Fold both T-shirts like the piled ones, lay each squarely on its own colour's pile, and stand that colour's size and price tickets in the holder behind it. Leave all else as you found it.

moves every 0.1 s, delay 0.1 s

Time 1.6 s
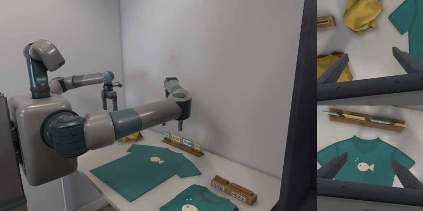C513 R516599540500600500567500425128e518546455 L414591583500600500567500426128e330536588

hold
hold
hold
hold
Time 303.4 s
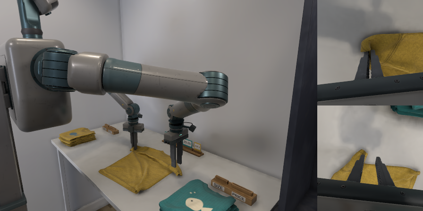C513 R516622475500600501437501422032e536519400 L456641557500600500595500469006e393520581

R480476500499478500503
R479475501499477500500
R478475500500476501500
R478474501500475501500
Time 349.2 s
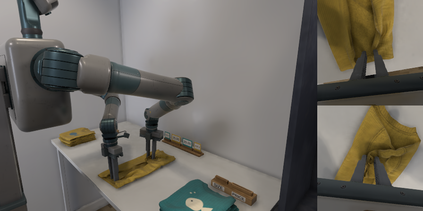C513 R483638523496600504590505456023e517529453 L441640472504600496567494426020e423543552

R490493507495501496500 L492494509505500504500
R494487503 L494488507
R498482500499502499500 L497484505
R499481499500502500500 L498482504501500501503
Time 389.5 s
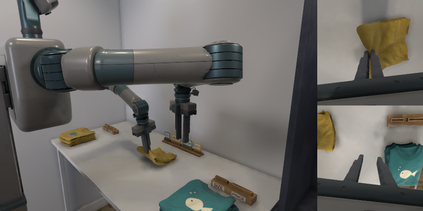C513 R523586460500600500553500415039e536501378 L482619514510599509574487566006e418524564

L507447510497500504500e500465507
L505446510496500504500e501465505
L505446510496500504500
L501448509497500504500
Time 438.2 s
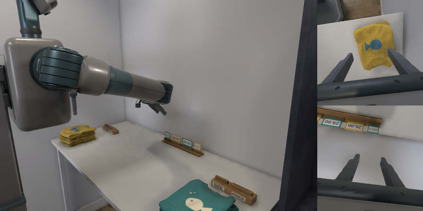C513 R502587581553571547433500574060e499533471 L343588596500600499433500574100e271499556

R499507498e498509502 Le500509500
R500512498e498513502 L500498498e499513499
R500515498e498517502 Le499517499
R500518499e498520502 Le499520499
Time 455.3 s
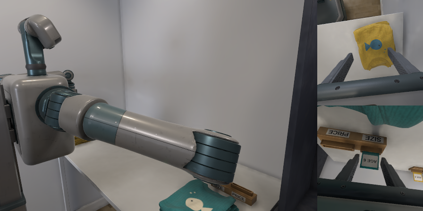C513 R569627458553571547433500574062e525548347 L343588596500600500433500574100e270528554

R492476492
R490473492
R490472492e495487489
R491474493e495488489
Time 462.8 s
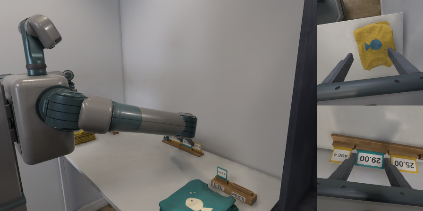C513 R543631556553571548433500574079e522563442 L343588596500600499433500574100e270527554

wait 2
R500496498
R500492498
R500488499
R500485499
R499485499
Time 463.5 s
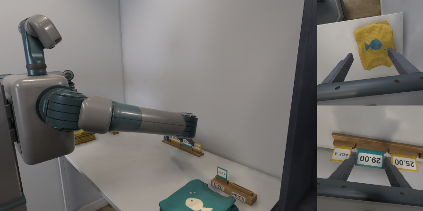C513 R543629556553571548433500574079e522562442 L343588596500600499433500574100e270527554

R500484499
R500485499
R500487498499500500500
R500491498
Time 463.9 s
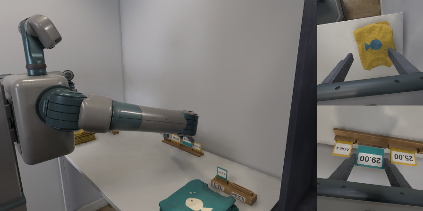C513 R543624556553571548433500574079e523559441 L343588596500600499433500574100e270527554

hold
hold
hold
hold
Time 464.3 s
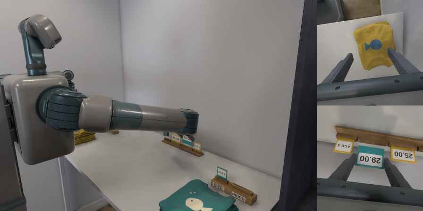C513 R543623556552571547433500574079e523558442 L343588596500600499433500574100e270527554

R497496497e501496499
R495492495e502494498
R492488492e504491495
R489485490
R487482487
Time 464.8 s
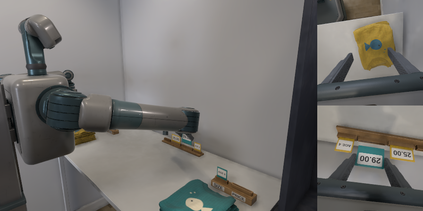C513 R540619554553571547433500574079e524556440 L343588596500600499433500574100e270527554

R486480485501500500500
R492481478
R501484471
R508486463
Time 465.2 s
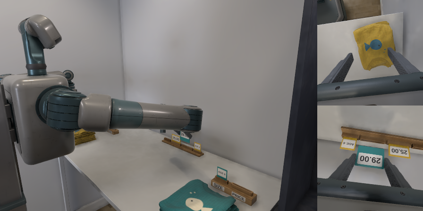C513 R538614547553570548433500574079e527554435 L343588596500600499433500574100e270527554

R512487458
R514487454e514489458
R515486451
R515485448
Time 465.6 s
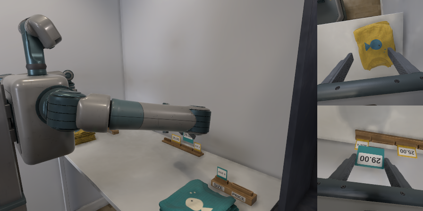C513 R543610535553570548433499574079e532551422 L343588596500600499433500574100e270527554

R516485446
R518485444
R520487442e506489443
R522490440e504488439
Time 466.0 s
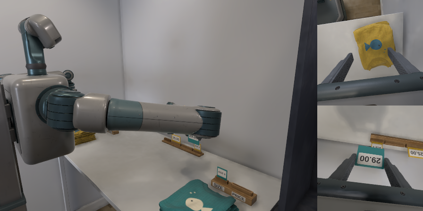C513 R549606519553570548433500574079e536548405 L343588596500600499433500574100e270527554

R523493438e501488437
R524495437
R525496436
R526496436
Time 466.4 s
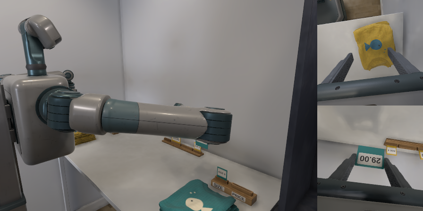C513 R558604497553570548433500574079e536545384 L343588596500600499433500574100e270528554

R526496436e488490438
R525496437
R525496437
R525496438
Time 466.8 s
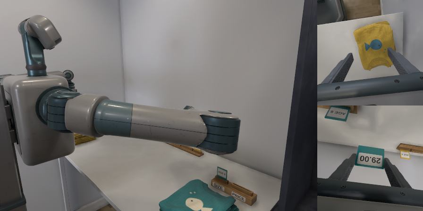C513 R566603480553570548433500574079e533542364 L343588596500600499433500574100e270528554

R524497439
R523498441e478490451
R523498443
R522500445
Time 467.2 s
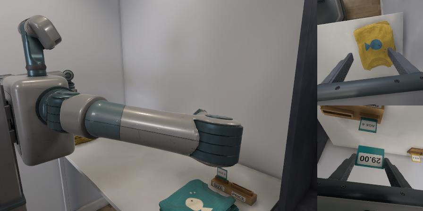C513 R574603462553570548433500574079e526539347 L343588596500600500433500574100e270528554

R521502447
R520503450
R518504454
R515510462
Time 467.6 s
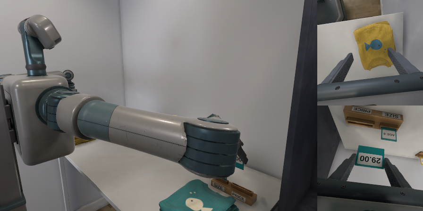C513 R582604445553570548433500574079e520538335 L343588596500600500433500574100e270528554

R510517471
R505524482
R502527490
R501528495
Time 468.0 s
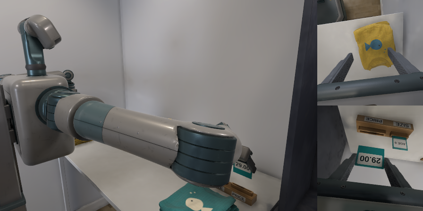C513 R584610440553570548433500574079e517539332 L344588596500600500433500574100e270528555

R500525497
R499521498
R499517499
hold
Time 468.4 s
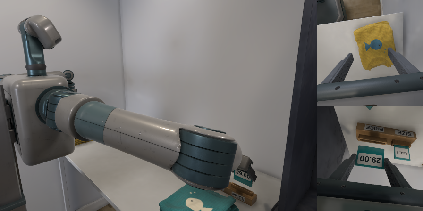C513 R585618439553570548433500574079e518541333 L344588596500600500433500574100e270528555

R499505500
hold
hold
hold
hold
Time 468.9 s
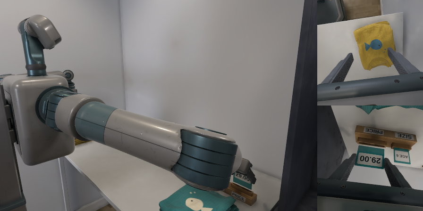C513 R584619439553570548433500574079e518542333 L344588596500600500433500574100e270528555

R499500499
R499501499
R499502498
R499502498
R499502499
R500502499
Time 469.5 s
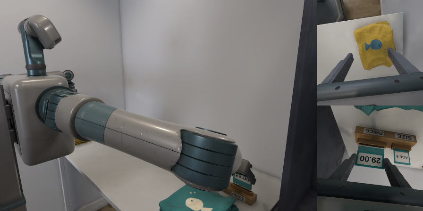C513 R584620439553570548433500574079e518542333 L344588596500600500433500574100e270528555

R500503499
R500503499
R499503499
R499503499
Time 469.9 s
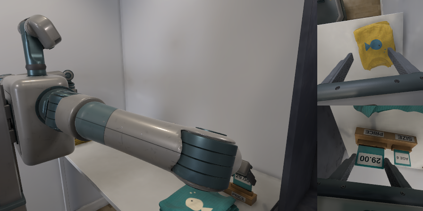C513 R584621439553570548433500574079e518542334 L344588596500600500433500574100e270528555

R499503499
R499503500
R499504500
R499504500
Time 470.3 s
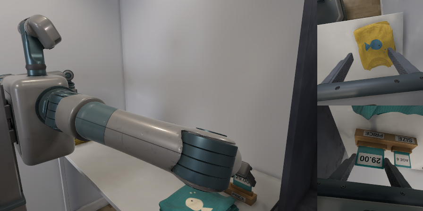C513 R584622439553570548433500574079e519543334 L344588596500600500433500574100e270528555

R499504499
R499504499
R499504499
R499504499
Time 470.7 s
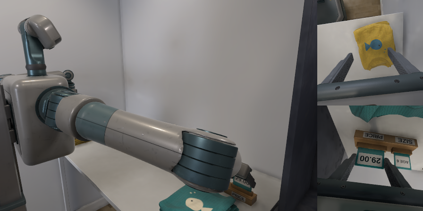C513 R584624439553570548433500574079e519543334 L344588596500600500433500574100e270528555

R499504499
hold
R499502499
R499502500
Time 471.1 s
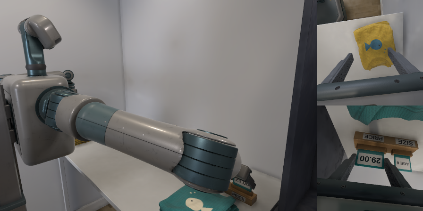C513 R584625439553570548433500574079e519544335 L344588596500600500433500574100e270528555

hold
hold
R499500499500500501500
hold
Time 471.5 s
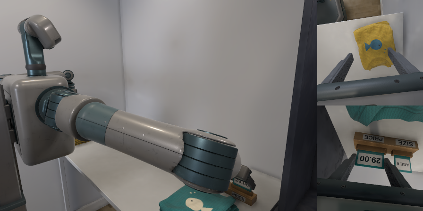C513 R584625439553570547433500574079e519544335 L343588596500600500433500574100e270528555

hold
hold
R499500499500500500512
hold
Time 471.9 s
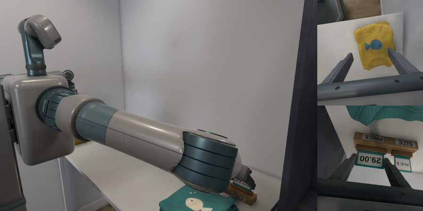C513 R584625439553570547433500574081e519544335 L343588596500600500433500574100e270528555

hold
hold
hold
hold
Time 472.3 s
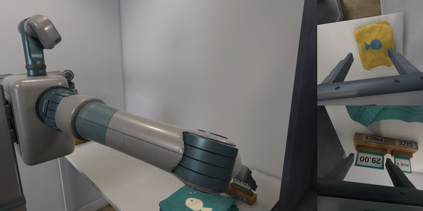C513 R584626439553571547433500574091e519544335 L344588596500600500433500574100e270528555

hold
hold
hold
hold
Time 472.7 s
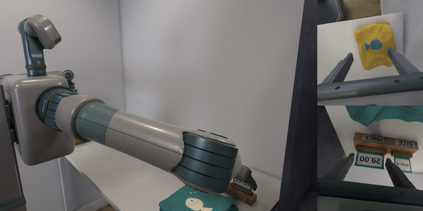C513 R584626439553571547433500574091e519544335 L344588596500600500433500574100e270528555

R497493497e499495498
R494485495e497491495
R490476492
R487469490500500501506
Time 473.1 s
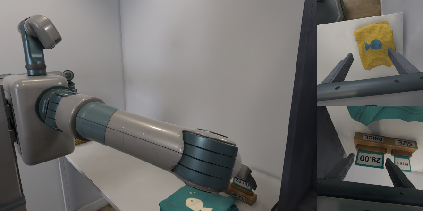C513 R584623438553571547433500574091e518542333 L344588596500600500433500574100e270528554

R482464487499500502500
R478461487498500503510
R473459486496500505500
R469460487494500507509
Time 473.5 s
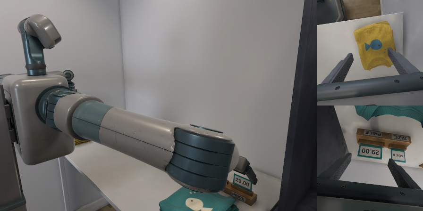C513 R578613434551572546433500575107e513538327 L343588596500600500433500574100e270528554

R467460487493499508500
R467462487493499509507
R468464488494499508500
R471467489494500508505
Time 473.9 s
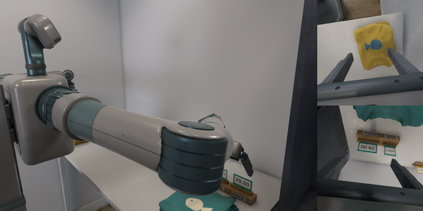C513 R568599429544580540433500574123e510535322 L343588596500600500433500574100e270528555

R475472491495500506500
R480477492496500505500
R486485494
R493491496498500502500
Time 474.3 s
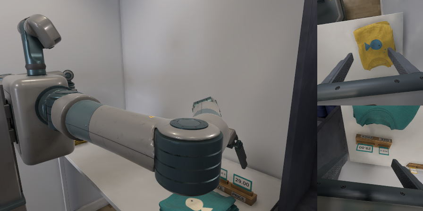C513 R561592427540584537433500574128e509534321 L343588596500600500433500574100e270528555

hold
hold
hold
hold
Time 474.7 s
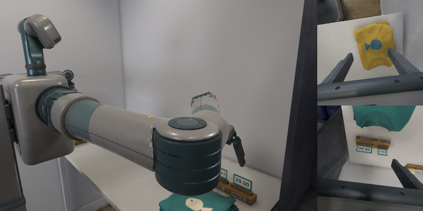C513 R560590426539585535433500574128e509533321 L344588596500600500433500574100e270528555

hold
hold
hold
hold
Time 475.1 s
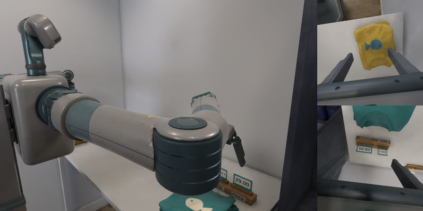C513 R560590426539585535433500574128e509533321 L344588596500600500433500574100e270528555

hold
hold
hold
L506500499501501499500
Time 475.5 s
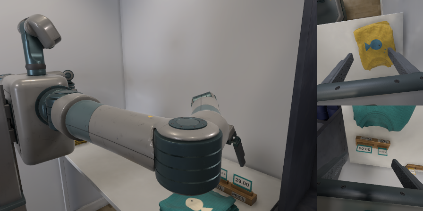C513 R560590426539585535433500574128e509533321 L344588596500600500433500574100e270528555

L512500498501501498500
L520501498502500497500
L525501497502500497500
L530502497503500497500
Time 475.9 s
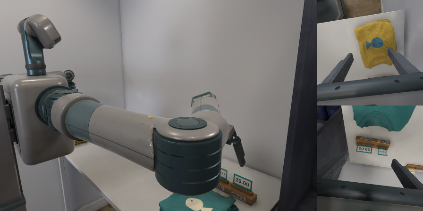C513 R560590426539585535433500574128e509533321 L348588596502600501433501574100e272528557

L533502497504500496500
L538502497504500495500
L541502496504500494497
L545502495505500494500
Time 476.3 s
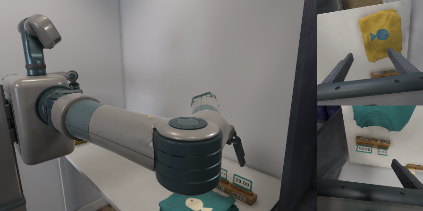C513 R560590426539585535433500574128e509533321 L358589596506600505433500574100e277530562

L548503496505500494500
L552503495505500494500
L556503495506500493500
L559503494506500492500
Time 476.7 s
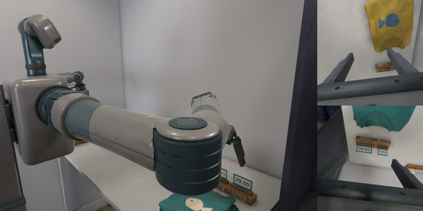C513 R560590426539585535433500574128e509533321 L374590595511599510433500574097e285533569

L561504494507501492500
L564504494507501492497
L566504494507501492500e547513525
L568504492506500492500e551513524
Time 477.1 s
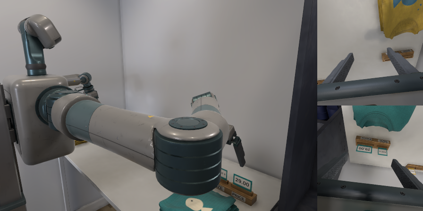C513 R560590426539585535433500574128e509533321 L393592594519597517433500575094e298537577

Re500500500 L569505489506500491500e555512523
L569508485506500492500
L569510481506500492500
L569510478506500493500
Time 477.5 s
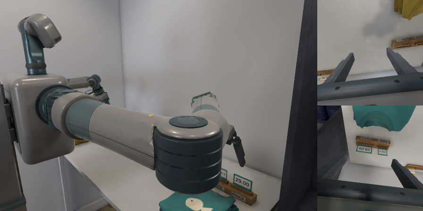C513 R560591426539585535433500574128e509533321 L418595591527593525433500575094e316541585

L569511476506500493500
L569512476506500493500
L569512476506500493497e568519506
L569512476505500493500
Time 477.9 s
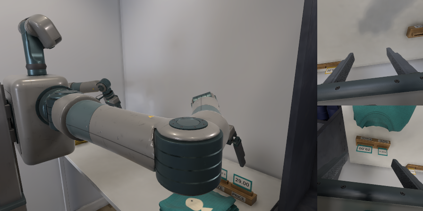C513 R560591426539585535433500574128e509533321 L437598586533590530433500574094e337548589

L569511476505501493500
L568511477505501493500
L567511477506500493500
L565511477505500493500
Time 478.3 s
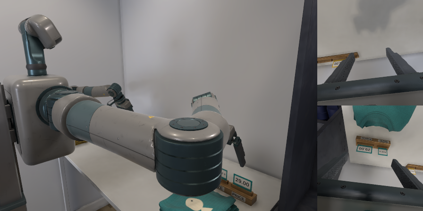C513 R560591426539585535433500574128e509534321 L460602580539586534434500575091e358554589

L563510478505500493500e561515485
L561510479505500493500
L559509480505500494500
L557509480505500494500
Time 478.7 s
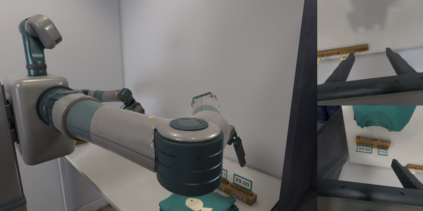C513 R560591426539585535433500574128e509533321 L480606574544581539433500575091e377559584

L555509481505501494497
L551512485504501495497
L547515489504500495500
L542518494503500496500
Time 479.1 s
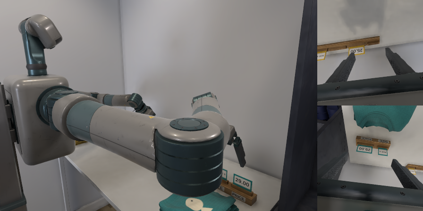C513 R561591426539585535433500574128e509533321 L498609569548576543434499575088e392563578

L538520498503500496500
L534521500502500496500
L530521501502500497500
L527519502502500497500
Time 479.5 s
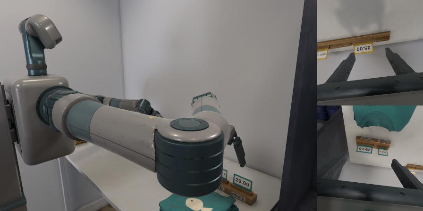C513 R560591426539585535433500574128e509533321 L510616568550573546433500574088e400568573

L524516502e517507486
L521513501502501497500e515505488
L517511501
L511507500
